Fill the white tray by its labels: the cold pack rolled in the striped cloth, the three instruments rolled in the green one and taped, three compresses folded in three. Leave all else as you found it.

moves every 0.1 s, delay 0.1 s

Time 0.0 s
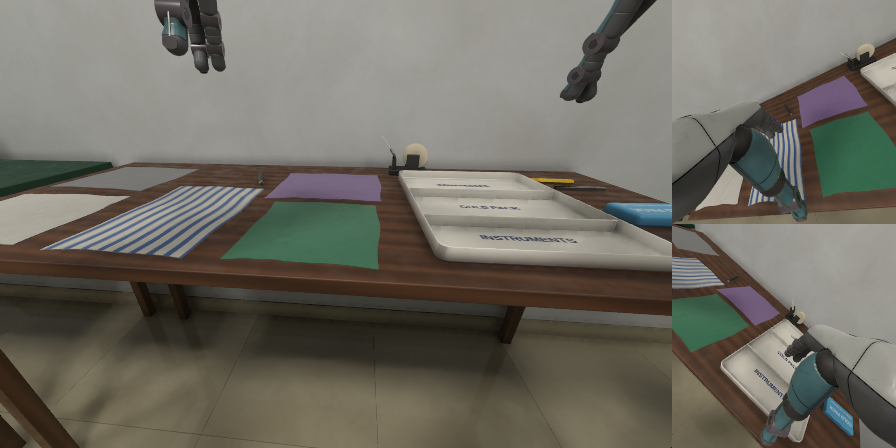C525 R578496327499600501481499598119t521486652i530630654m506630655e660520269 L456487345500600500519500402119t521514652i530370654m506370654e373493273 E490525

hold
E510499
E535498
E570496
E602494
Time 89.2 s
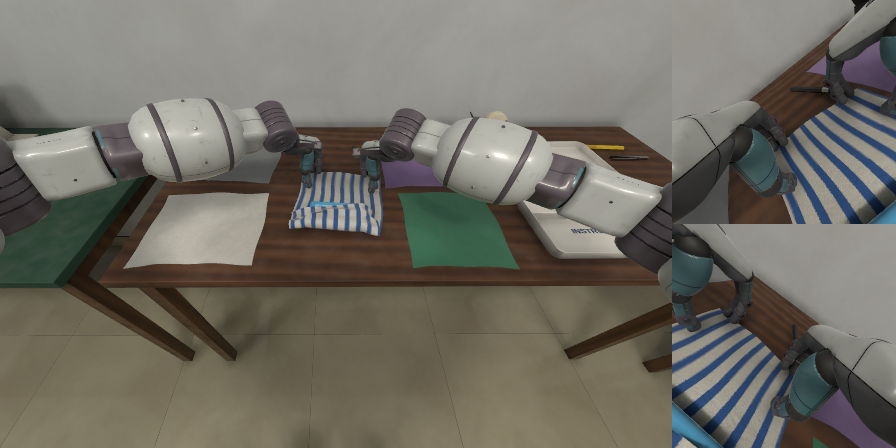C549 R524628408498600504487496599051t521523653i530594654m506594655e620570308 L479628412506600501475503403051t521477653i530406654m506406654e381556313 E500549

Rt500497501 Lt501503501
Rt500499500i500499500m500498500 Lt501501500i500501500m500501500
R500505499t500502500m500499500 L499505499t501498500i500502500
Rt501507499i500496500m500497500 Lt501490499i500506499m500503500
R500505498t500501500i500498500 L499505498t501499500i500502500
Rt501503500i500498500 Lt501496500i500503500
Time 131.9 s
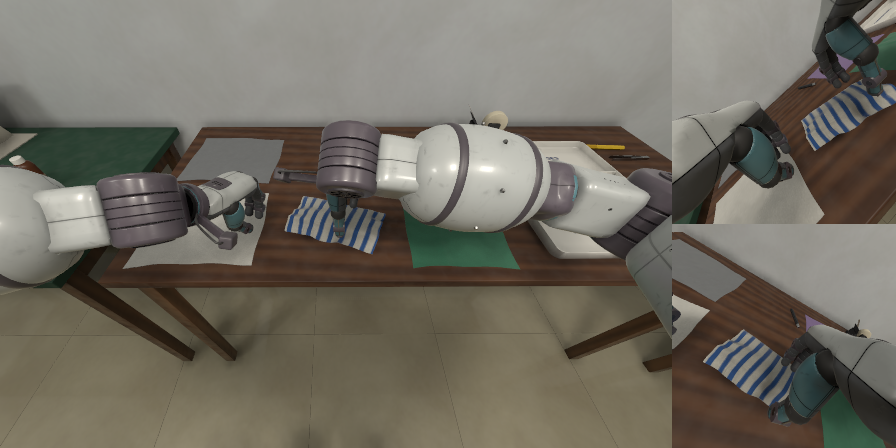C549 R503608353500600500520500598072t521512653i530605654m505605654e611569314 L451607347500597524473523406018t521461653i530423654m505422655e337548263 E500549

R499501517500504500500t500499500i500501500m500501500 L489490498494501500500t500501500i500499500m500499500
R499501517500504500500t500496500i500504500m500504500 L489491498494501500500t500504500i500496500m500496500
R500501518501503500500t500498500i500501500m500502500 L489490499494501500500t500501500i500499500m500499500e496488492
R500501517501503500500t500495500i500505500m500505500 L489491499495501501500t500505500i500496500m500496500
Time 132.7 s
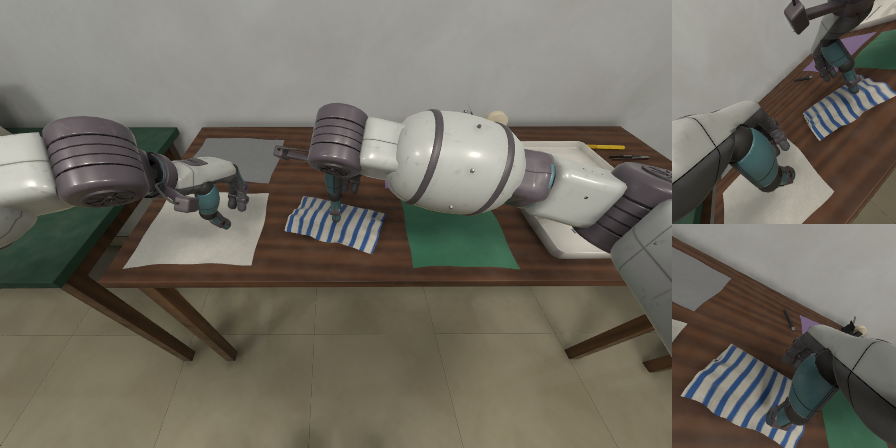C549 R503609366500600499529501596084t521506653i530610655m505610654e607569316 L443600345500599510470510405030t521467653i530417654m506417655e334541256 E500549

Rt500489500i500510500m501511500 Lt500504500
Rt500489499i500511500m501511500
Ri500506500
Ri500504500m500504500
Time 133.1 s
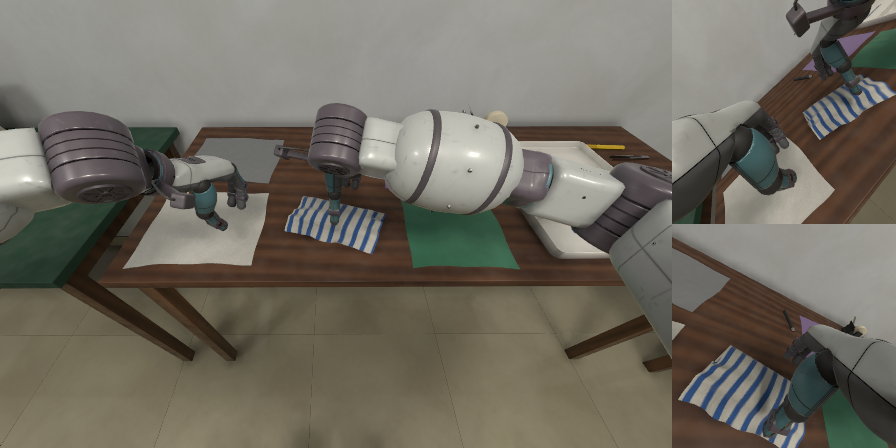C549 R503609367500600500530500596110t521493653i530624655m506623655e606569316 L442600345500600509470508405040t521472653i530412655m506412655e334540256 E500549

Rt500498500
R500504501
R500508501
R499514502e500503499
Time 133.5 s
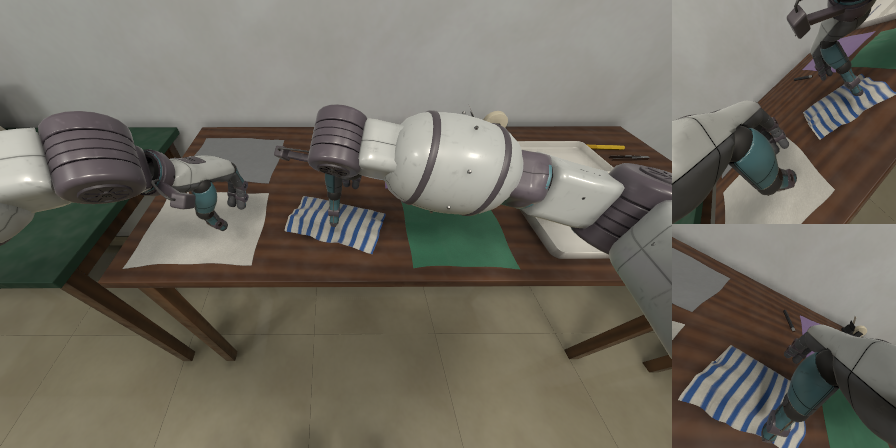C549 R503610367500600500530500596118t521489653i530627654m506627655e607569316 L442600345500600509470508405040t521472653i530412655m506412655e334540256 E500549

R499518502
R499521502
R500523501
R500522501501500500500
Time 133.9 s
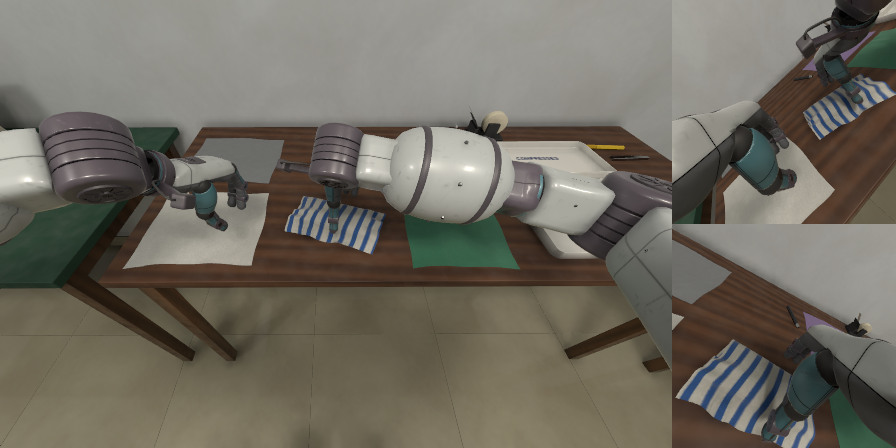C549 R502618368500600500530500596118t521489653i530627654m506627655e606572316 L442600345500600509470508405040t521472653i530412655m506412655e334540256 E500549

R500520501
R500516500501500500500e500505498
R500512500501500500500
R500506500
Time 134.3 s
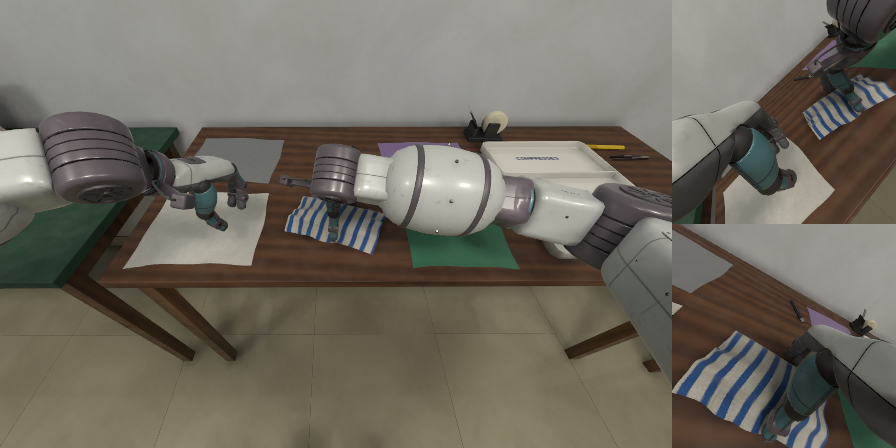C549 R502625368500600500530499596118t521489653i530627654m506627655e606576314 L442600345500600509470508405040t521472653i530412655m506412655e334540256 E500549

hold
hold
Rt500504501i500497501m500499500
Rt500507501i500494501m500495500
Ri500495500
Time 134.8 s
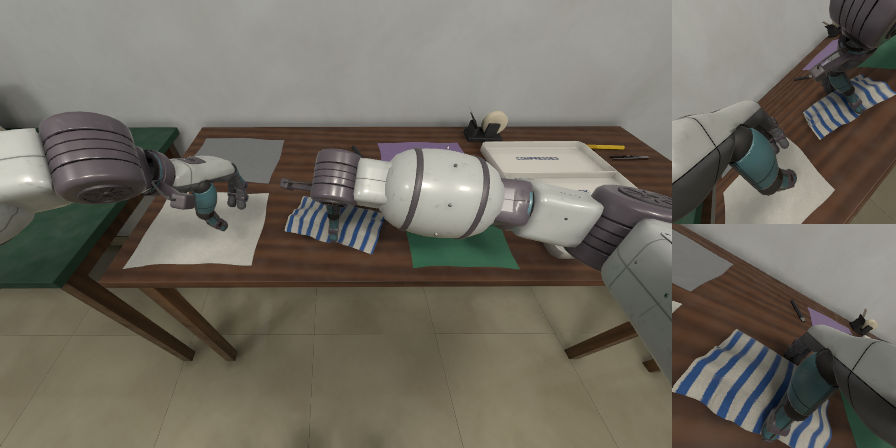C549 R502627368500600501530499596117t521489653i530627654m506627655e606577314 L442600345500600509470508405040t521472653i530412655m506412655e334540256 E500549

Rt500504500i500497500m500495500
Rt500503500i500498500m500495500
Rt500503500i500496500m500495500
Rt500503500m500495500
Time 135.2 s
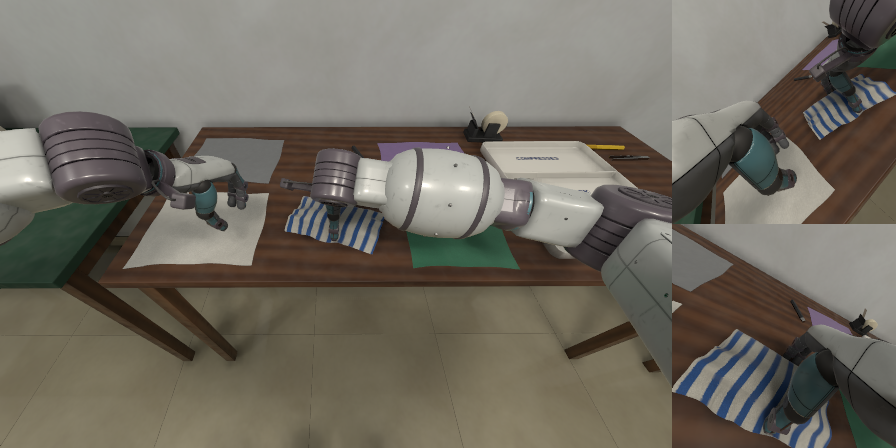C549 R502627368500600501530499596104t521497654i530621655m506621655e606577314 L442600345500600509470508405040t521472653i530412655m506412655e334540256 E500549

Rt500503500m500495500
Rt500503500i500497500m500495500
Rt500503500i500497500m500495500
Rt500503500i500497500m500495500
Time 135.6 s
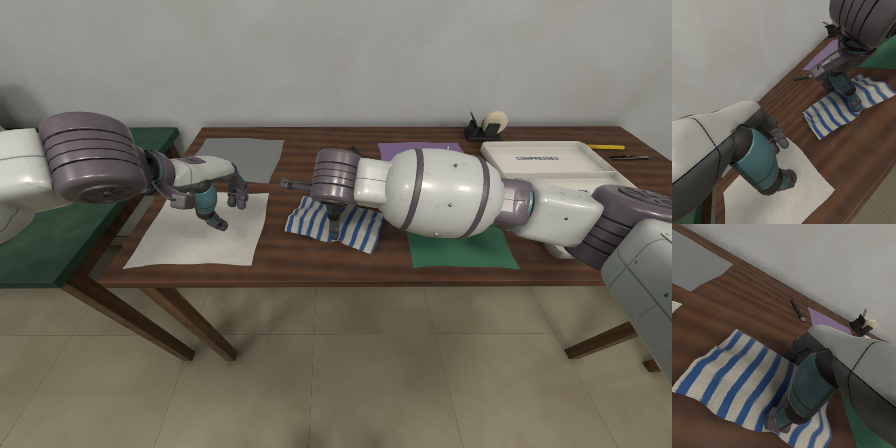C549 R502627368500600501530499596093t521501654i530616655m506613655e606577314 L442600345500600509470508405040t521472653i530412655m506412655e334540256 E500549

Rt500503500i500497500m500495500
Ri500497500m500495500
Rt500503500i500497500m500495500
Ri500497500m500495500
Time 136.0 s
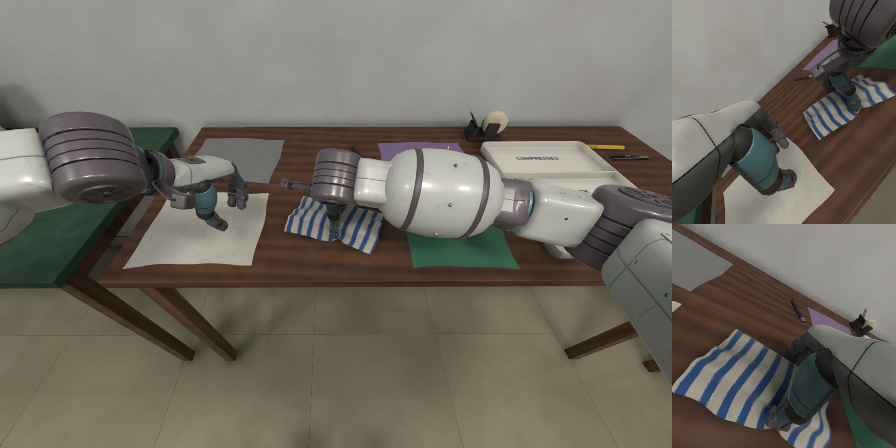C549 R502627368500600501530499596086t522504654i530612655m506609655e606576314 L442600345500600509470508405040t521472653i530412655m506412655e334540256 E500549

Rt500503500i500496500m500495500
Rm500495500
Ri500496500
Rt499503500i500496500m500500499
hold
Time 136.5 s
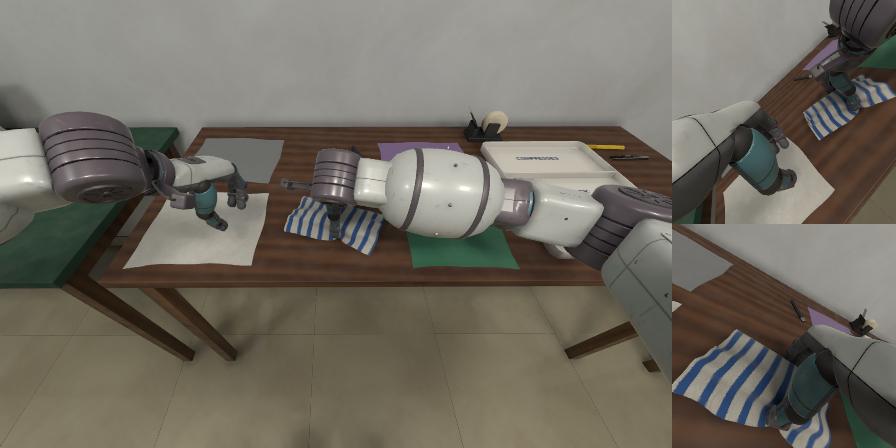C549 R502627368500600501530499596082t522505654i530608655m506607655e606577314 L442600345500600509470508405040t521472653i530412655m506412655e334540256 E500549

Ri500496500
Rt500504500
Ri500501500
Rt500500499
Rt500507500i500496500m500497500
Rt500514500i500490500m500494500
Rt501519500i500487500m500492500
Rt501519500
Ri500487499
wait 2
Rt500520499
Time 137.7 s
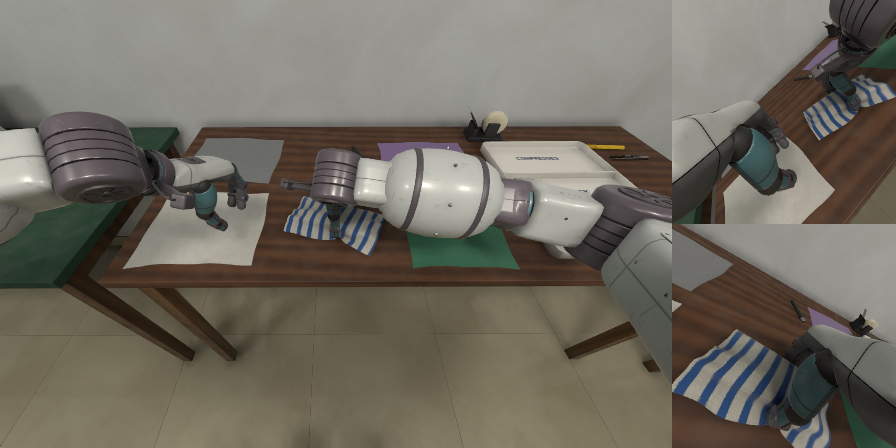C549 R502627368500600501530499596080t522506653i530607655m506606655e606577314 L442600345500600509470508405040t521472653i530412655m506412655e334540256 E500549

R500497500
R500494500
R500489500m500492499
R500483500
R500478500
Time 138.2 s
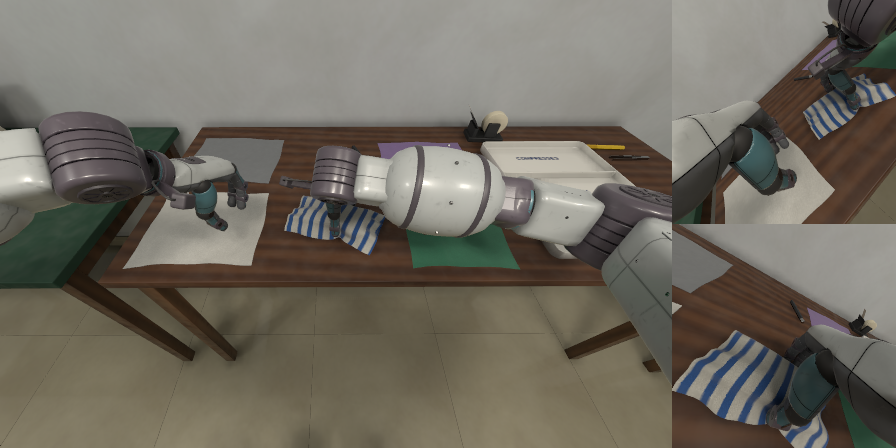C549 R502625368501600501530499596080t521506653i530607655m506606655e606576314 L442600345500600509470508405040t521472653i530412655m506412655e334540256 E500549

R501476500500498500500e503487503
R502477501500495500500e506485502
R503476502499494500500e509486500
R503478502499494500500e509488499
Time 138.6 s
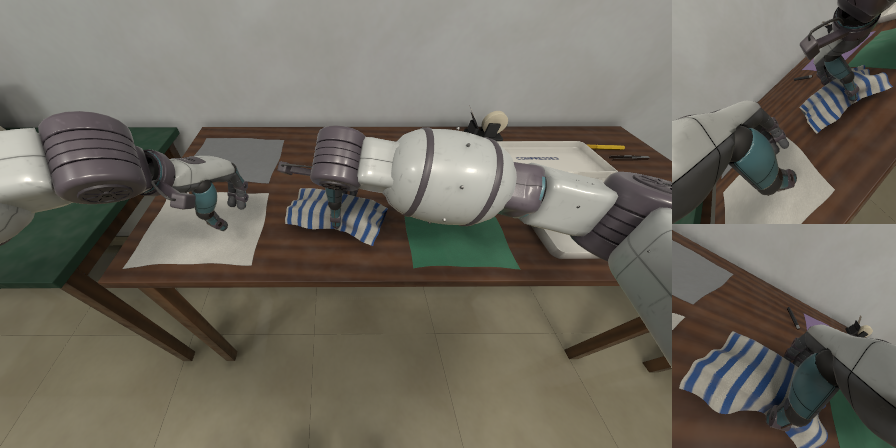C549 R503616368501600502527498596080t521505653i530607654m506606654e608571315 L442600345500600509470508405040t521472653i530412655m506412655e334540256 E500549

R503478503499494501500e508487499
R504482503499495501500e509489498
R504486502500496500500e505491499
R502492501
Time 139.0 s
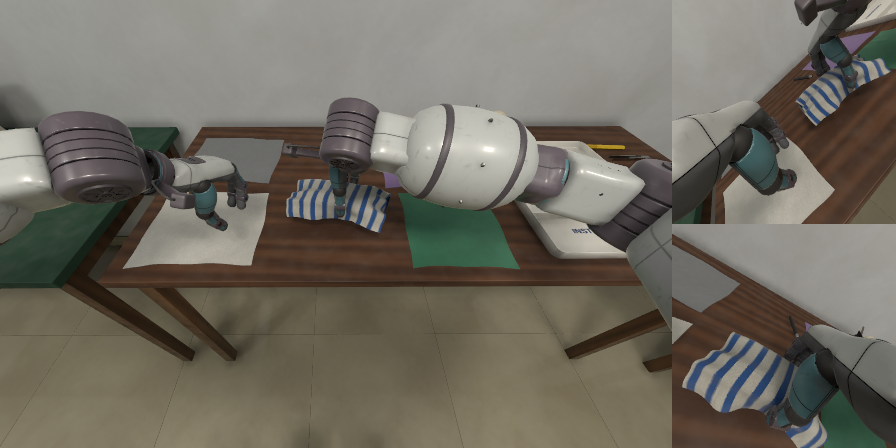C549 R504607369500600500519500598080t521505653i530607654m506606654e611566315 L442600345500600509470508405040t521472653i530412655m506412655e334540256 E500549

R500496500500499500500
hold
R500499500
hold
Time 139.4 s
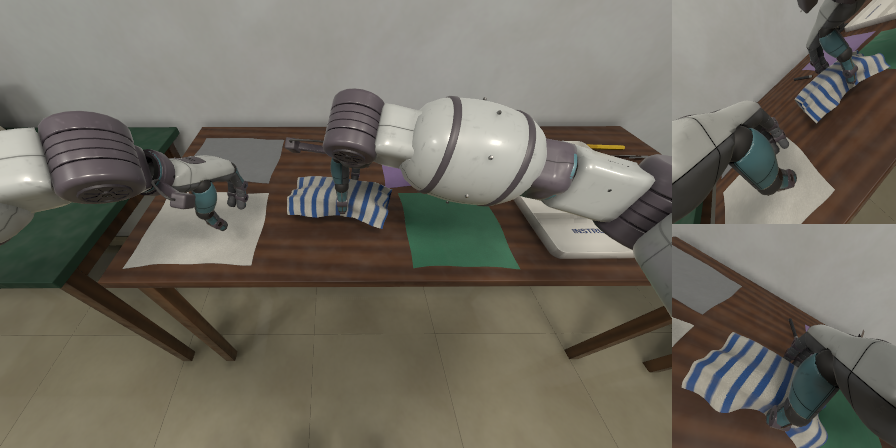C549 R505605370500600500516500599080t521505653i530607654m506606654e611565315 L442600345500600509470508405040t521472653i530412655m506412655e334540256 E500549

hold
R500499500
hold
B500499500
B500497500
B501495500
B501494500
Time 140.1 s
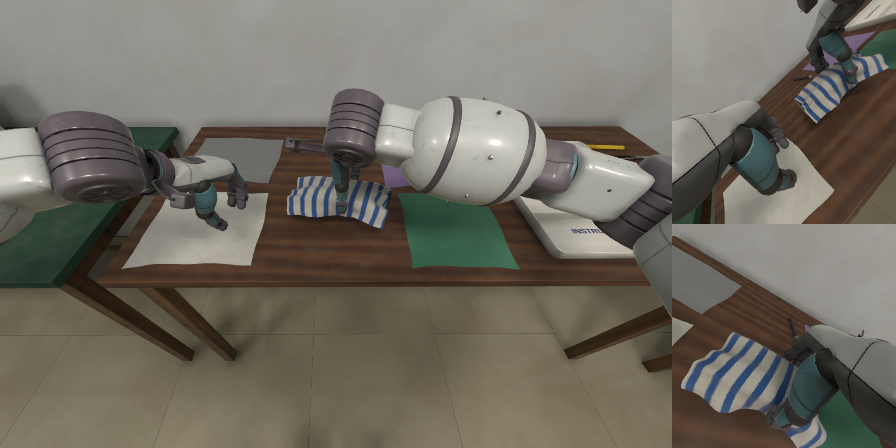C549 R505605370500600500517500599080t521505653i530607654m506606654e612565315 L442600345500600509470508405040t521472653i530412655m506412655e334540256 E500549

B501493500
B501492500
B502490500
B502490500
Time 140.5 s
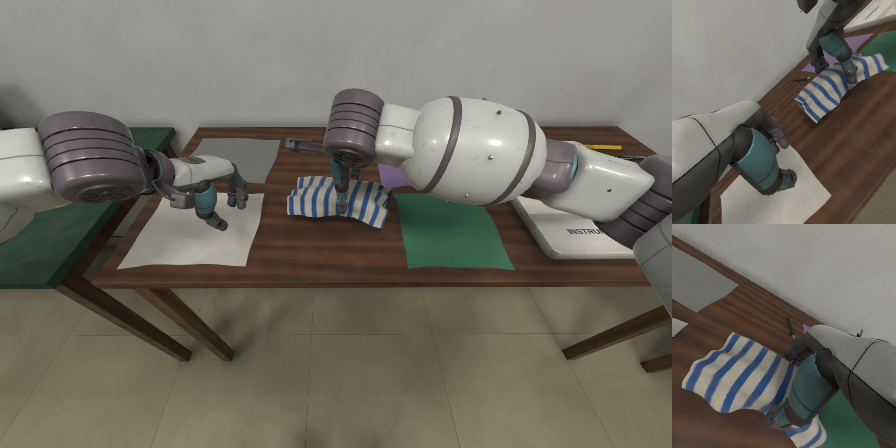C549 R505605370500600500517500599080t521505653i530607654m506606654e611565315 L442600345500600509470508405040t521472653i530412655m506412655e334540256 E500549

B502489500
L500500500 B502489500
B502489500
B501490500
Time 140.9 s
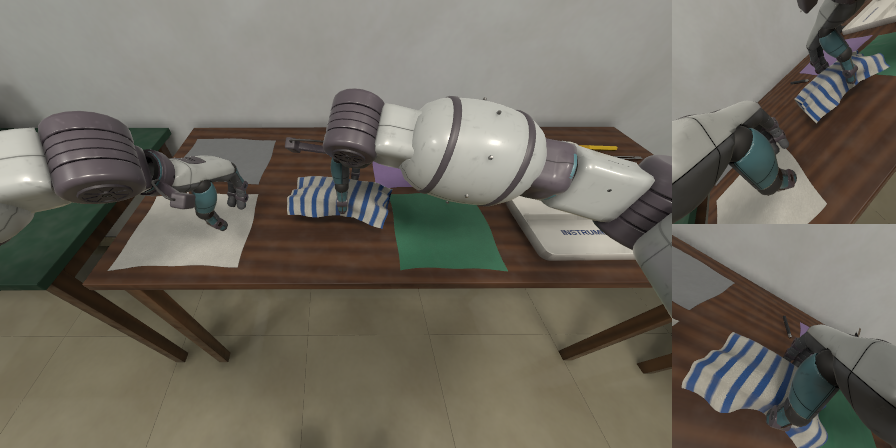C549 R505605370500600500517500599080t521505653i530607654m506606654e611565314 L442600345500600509470508405040t521472653i530412655m506412655e333540255 E500549

B501490500
B501491500
B502492500
B501493500
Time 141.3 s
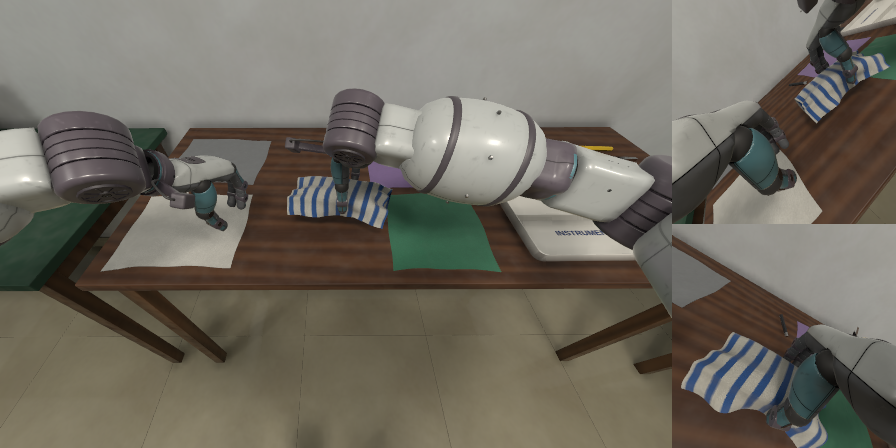C549 R505605370500600500517500599080t521505653i530607654m506606654e611565315 L442600345500600509470508405040t521472653i530412655m506412655e333540256 E500549

B501494500
B501496500
B501497500
hold
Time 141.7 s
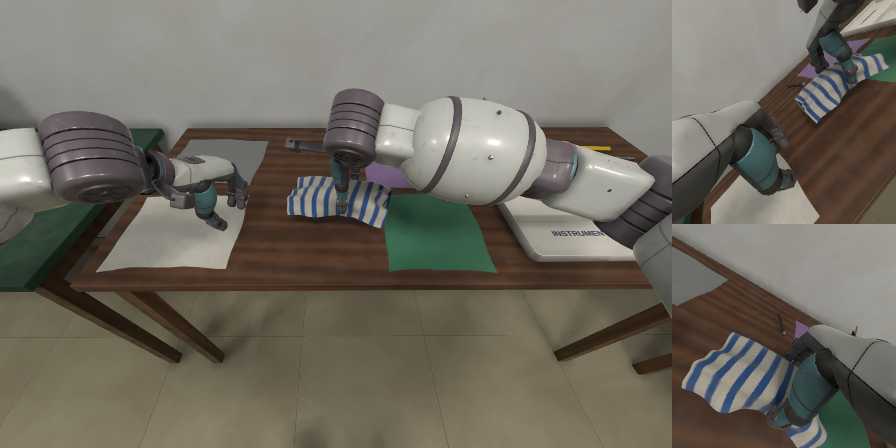C549 R505605370500600500517500599080t521505653i530607654m506606654e611565315 L442600345500600509470508405040t521472653i530412655m506412655e334540256 E500549

hold
B500498500
B500496500
B501495500
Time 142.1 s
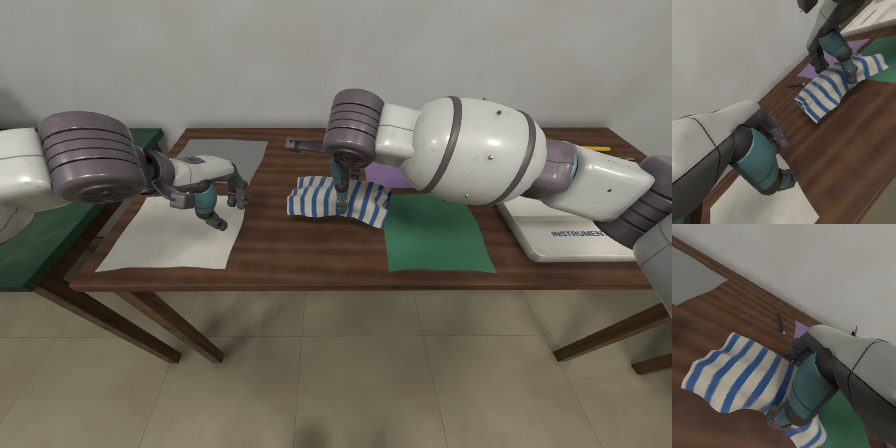C549 R505605370500600500517500599080t521505653i530607654m506606654e612565315 L442600345500600509470508405040t521472653i530412655m506412655e334540256 E500549

B501494500
B501492500
B501491500
B502490500
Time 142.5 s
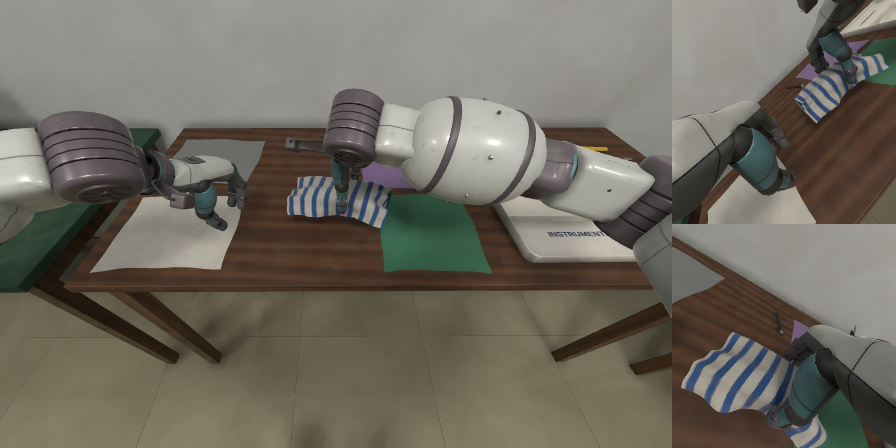C549 R505605370500600500517500599080t521505653i530607654m506606654e611565314 L442600345500600509470508405040t521472653i530412655m506412655e334540255 E500549

B502490500
B502489500
B501489500
B501490500
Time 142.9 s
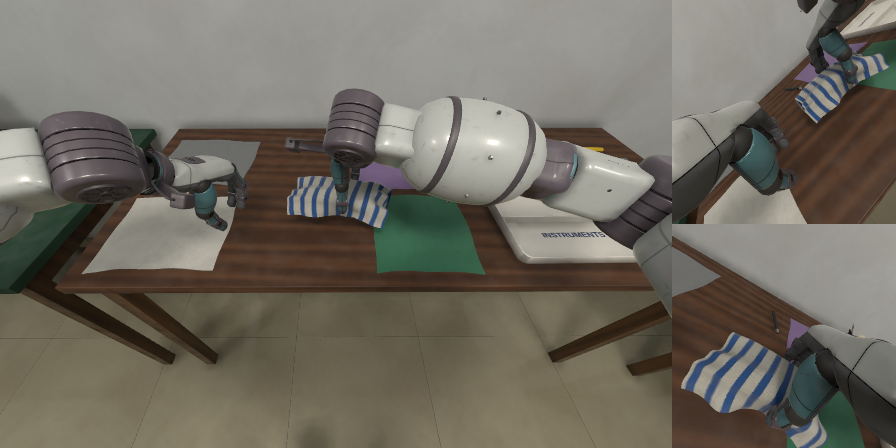C549 R505605370500600500517500599080t521505653i530607654m506606654e611565314 L442600345500600509470508405040t521472653i530412655m506412655e333540255 E500549

B502490500
B502490500
B501491500
B501492500
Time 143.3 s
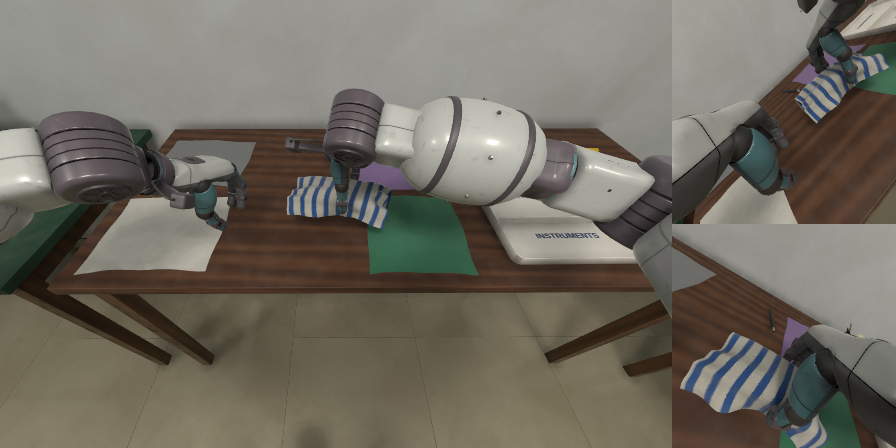C549 R505605370500600500517500599080t521505653i530607654m506606654e611565315 L442600345500600509470508405040t521472653i530412655m506412655e333540255 E500549

B501493500
B501495500
B501497500
B501498500
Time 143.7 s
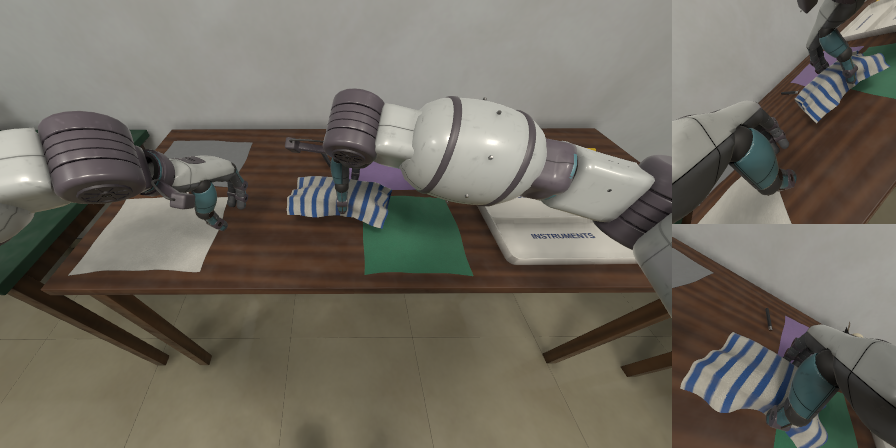C549 R505605370500600500517500599080t521505653i530607654m506606654e611565315 L442600345500600509470508405040t521472653i530412655m506412655e334540256 E500549

hold
B500499500
B500498500
B500496500
